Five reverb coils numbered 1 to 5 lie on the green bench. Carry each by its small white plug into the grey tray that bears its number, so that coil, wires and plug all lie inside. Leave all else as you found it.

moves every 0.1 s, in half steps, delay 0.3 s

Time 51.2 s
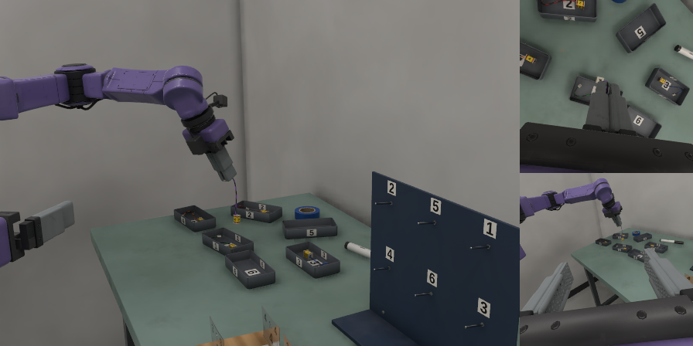C515 R433553424524507597597497476094e345512364 L490585566540590520574482435005e400537602

L584504529502478482500
L563504521502484486500
L538502514501490490500
hold
hold
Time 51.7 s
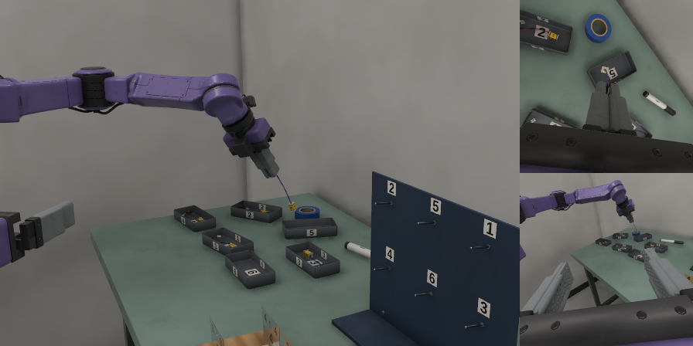C515 R433553424524507597597497476094e344512364 L512586574547583529582471450005e411539594

L502500500
hold
hold
hold
hold
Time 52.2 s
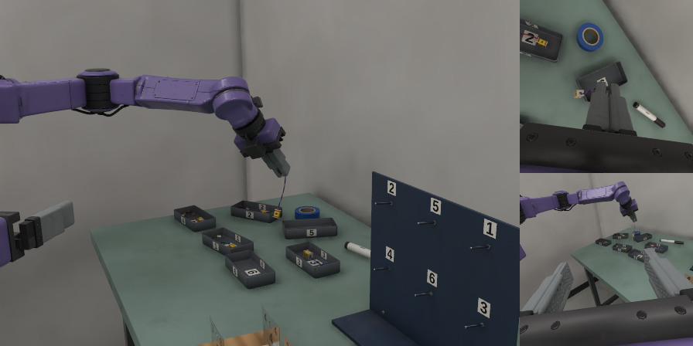C515 R433553424524507597597497477094e344512364 L515586575549581531582468453005e412539593

hold
hold
hold
hold
L500520502
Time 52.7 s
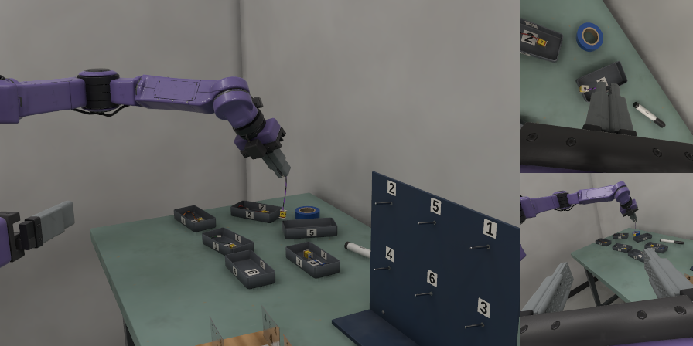C515 R433553424524507597597497477094e344512364 L515586575549581531582468453005e412539593

L500540504
L511552505
L528548501
L555536490
L580528477
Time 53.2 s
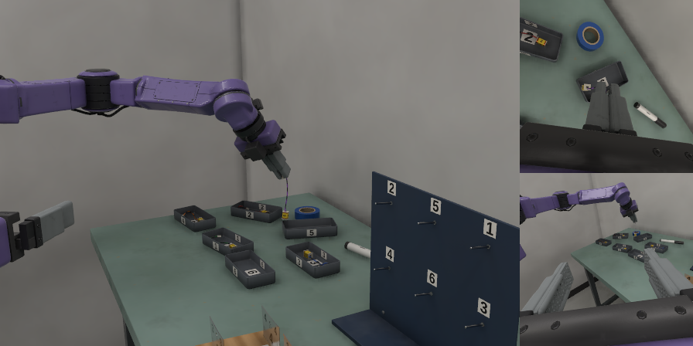C515 R433553424524507597597497477094e344512364 L515589575549581531582468453005e412540593

L599530465
L605538465
L589554486
L566568515
L534570539
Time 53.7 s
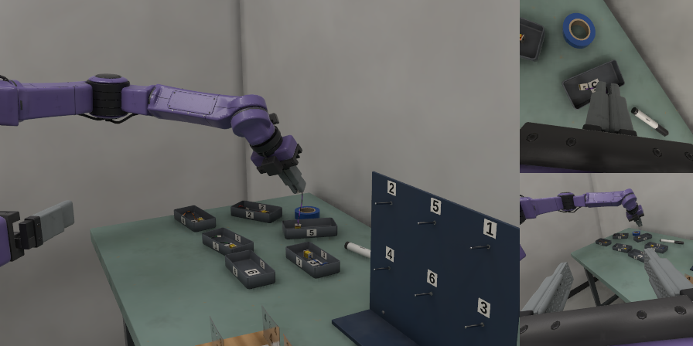C515 R433553424524507597597497476094e344512364 L528597572548582531583469453005e424543580

L511564547
L498558538
L492556523
L495552509
L496546500
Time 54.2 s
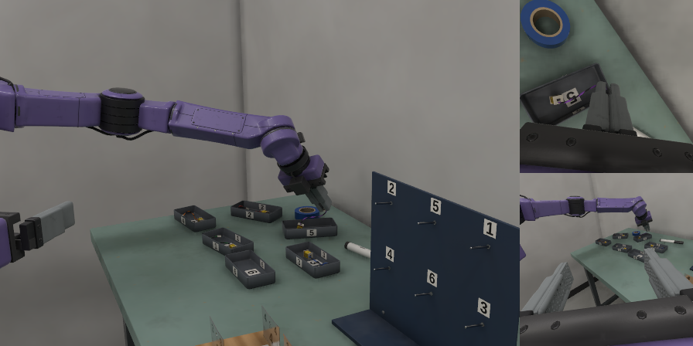C515 R433553424524507597597497477094e344512364 L538609575549582531582468453005e429549568

L498532500
hold
hold
hold
hold
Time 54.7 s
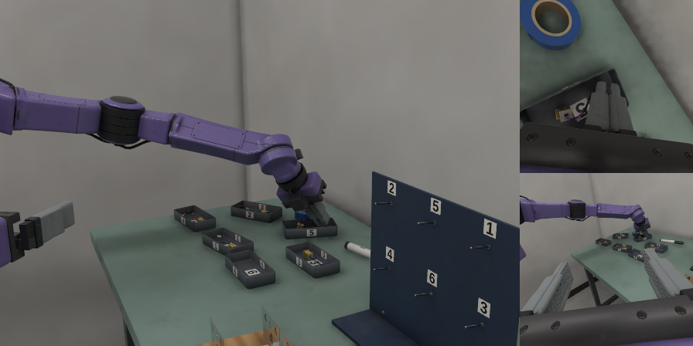C515 R433553424524507597597497477094e344512364 L537618577549581531582468453005e429552567

L498488498
L496472498
L486452499
L474438499
L455424495e464468578
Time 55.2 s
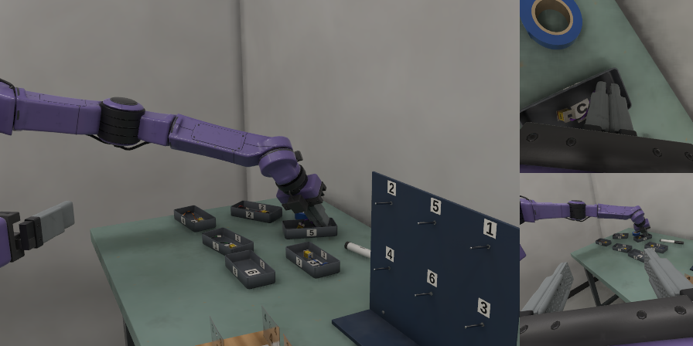C515 R433553424524507597597497477094e344512364 L537617577549581531582468453005e429552568

L439414494
L425406492
L417404493
L419412493
L429424493
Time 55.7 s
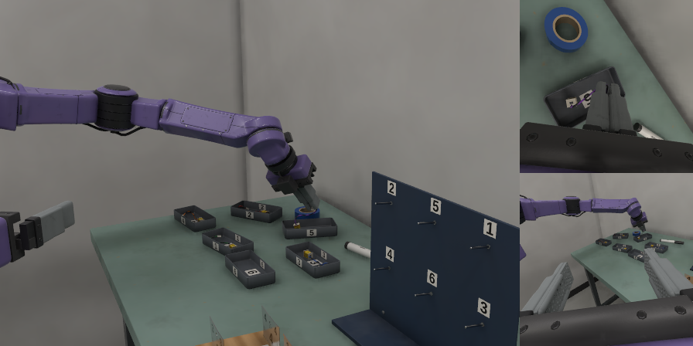C515 R433553424523507597597497477094e345512364 L527601576550581531582468453005e422545582

L447438496
L466452498
L482468498
hold
hold
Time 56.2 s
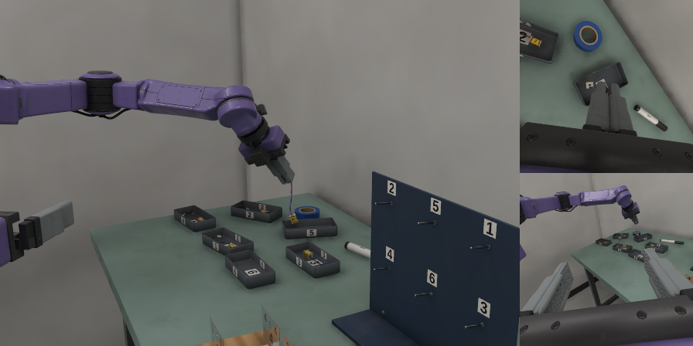C515 R433553424523507597597497477094e345512364 L516588575550581531582468453005e413540593

hold
hold
hold
hold
hold
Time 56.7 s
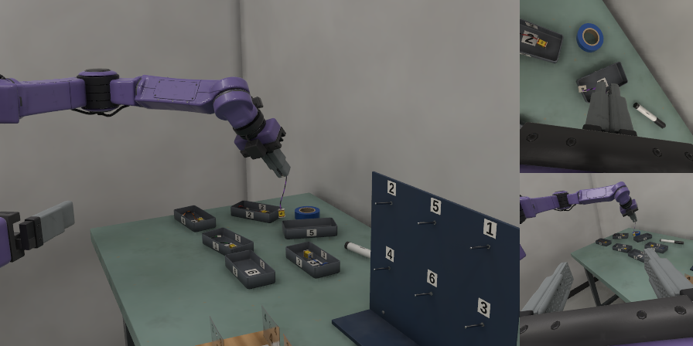C515 R433553424524507597597497477094e345512364 L515586575549581531582468453005e412539593

hold
hold
hold
hold
hold
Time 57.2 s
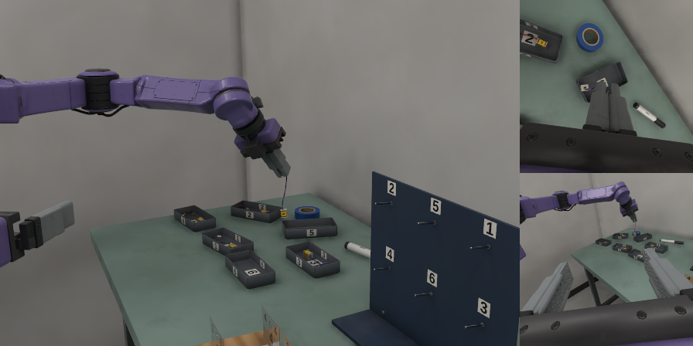C515 R433553424524507597597497477094e345512364 L515586575549581531582468453005e412539593

hold
L502500500
L504502502
L508506501
L508508501
L510514501
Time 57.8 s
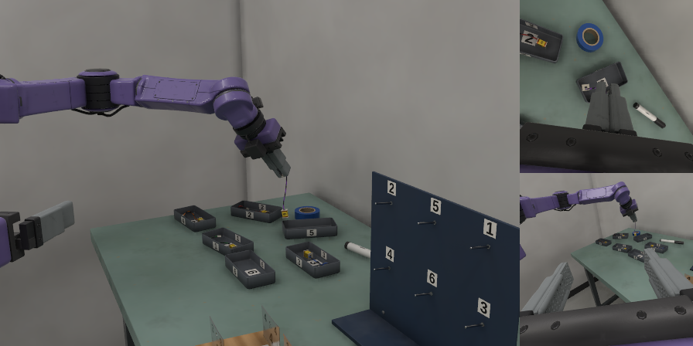C515 R433553424524507597597497477094e345512364 L516586575549581531582468453005e412539593

L508518501
L506530501
L506538501
L514540501
L526536499
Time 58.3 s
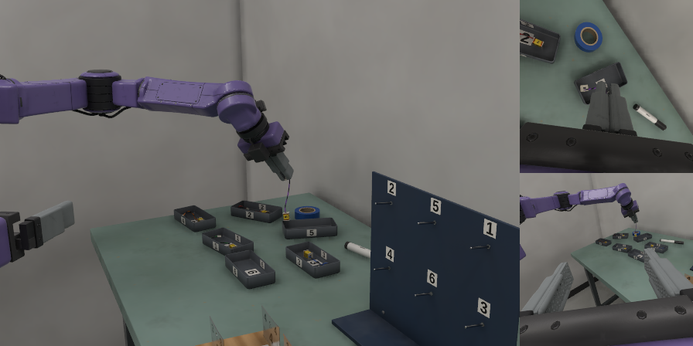C515 R433553424524507597597497477094e345512364 L517589575549582531582468453005e413540592

L552530496
L578526496
L595532490
L599546485
L591562490
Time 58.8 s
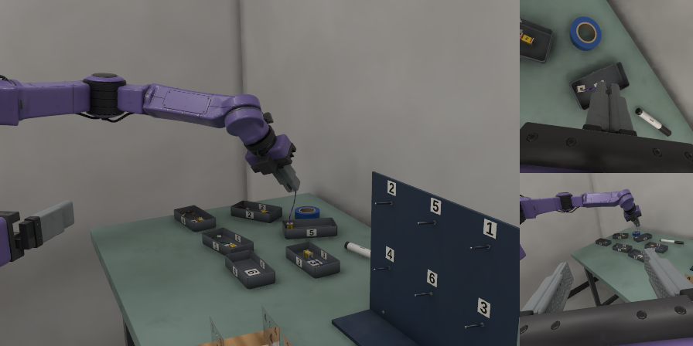C515 R433553424524507597597497477094e345512364 L524596575549582531582468453005e418542587

L574570500
L549556505
hold
hold
L502502502
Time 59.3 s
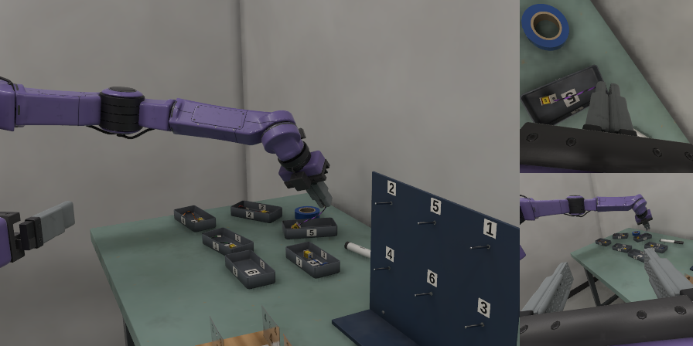C515 R433553424524507597597497476094e344512363 L541608574549582531583469453005e431548564

hold
hold
L500500500
hold
hold
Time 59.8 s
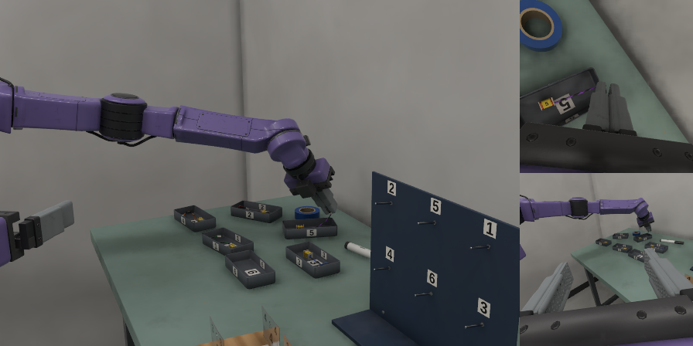C515 R433553424524507597597497477094e345512364 L542608575549581531582468453005e432549560

L485506512
L472516519
L468532521
L475544515
L487548507
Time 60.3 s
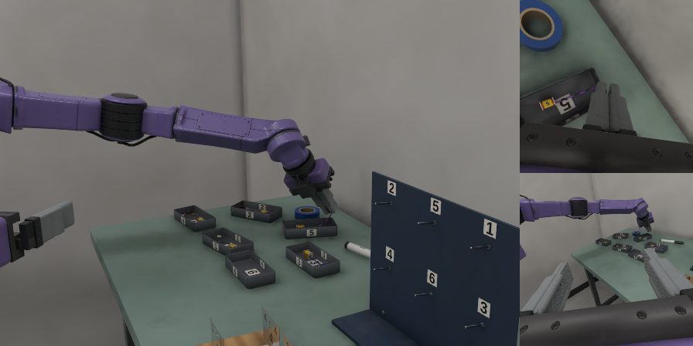C515 R433553424524507597597497477094e345512364 L540609576549581531582468453005e431549564

L496544500
L500532498
hold
hold
hold
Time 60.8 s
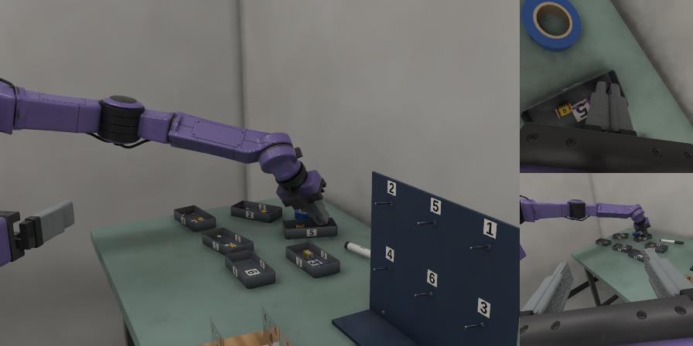C515 R433553424524507597597497477094e345512364 L537617577549581531582468453005e429552567

hold
hold
L500500498500500500510
L500498500500500500509
hold
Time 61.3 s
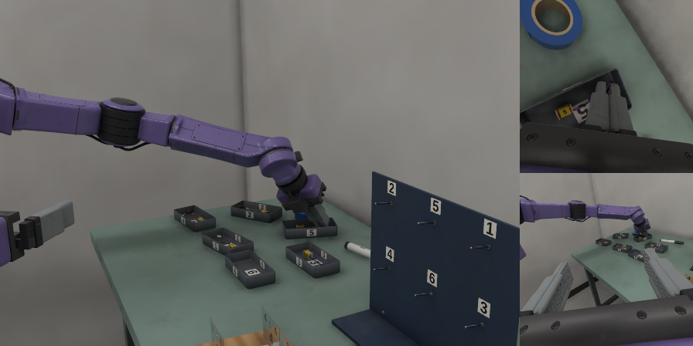C515 R433553424524507597597497477094e345512364 L537618577549581531582468453007e429553566

hold
hold
hold
hold
hold
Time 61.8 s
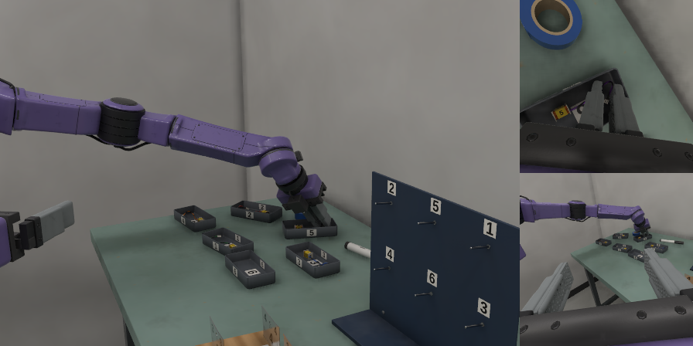C515 R433553424524507597597497477094e345512364 L537618577549581531582468453014e429553566

L498468500
L498436498
L490406497e483464550
L479396496500500500540
L463396494500500500540
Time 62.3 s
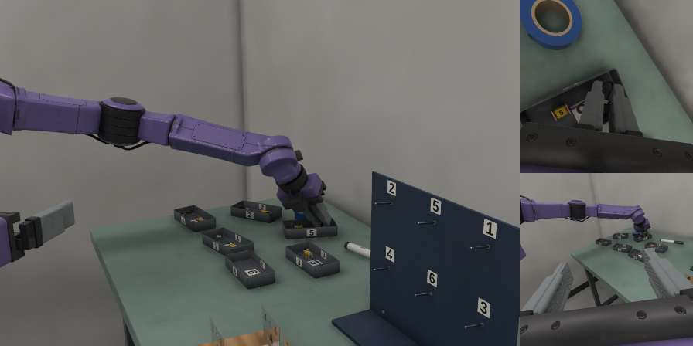C515 R433553424524507597597497477094e345512364 L537615577549581531582468453014e429551568

L449400491500500500540
L438410488500500502513
L438422488
L455446491
L473470495
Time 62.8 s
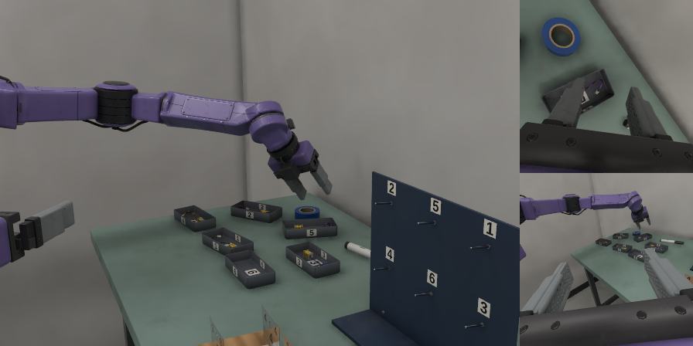C515 R433553424523507597597497477094e345512364 L531595576550581531582468453060e423543581

hold
hold
hold
hold
hold
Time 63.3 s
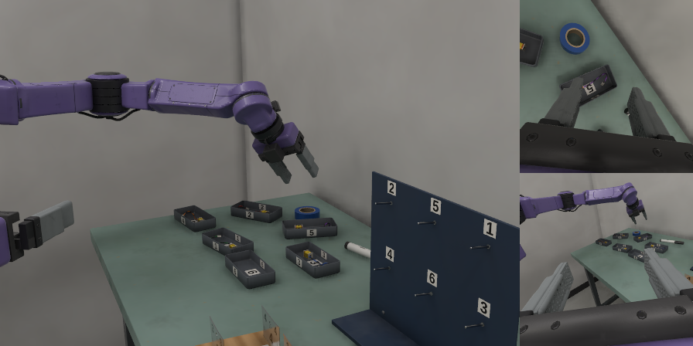C515 R433553424524507597597497477094e345512364 L525588575549582531582469453060e419540586

hold
hold
hold
hold
hold
hold
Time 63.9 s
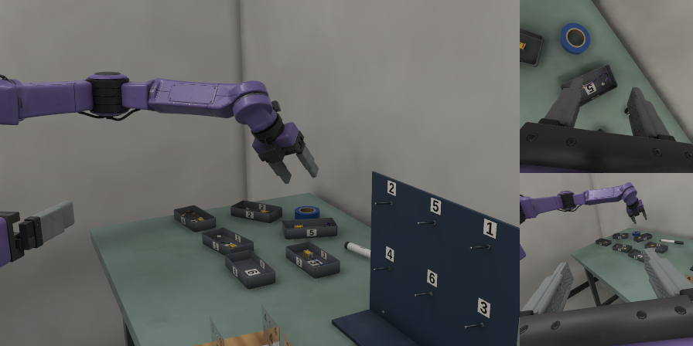C515 R433553424524507597597497477094e345512364 L525589575549582531582469453060e419540586

hold
hold
hold
hold
hold
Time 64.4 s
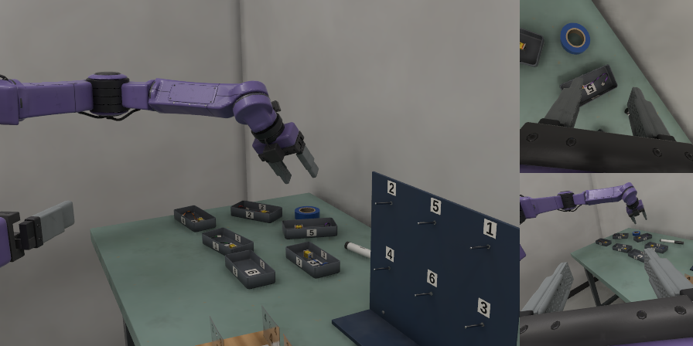C515 R433553424524507597597497477094e345512364 L525588575549582531582469453060e419540586

done
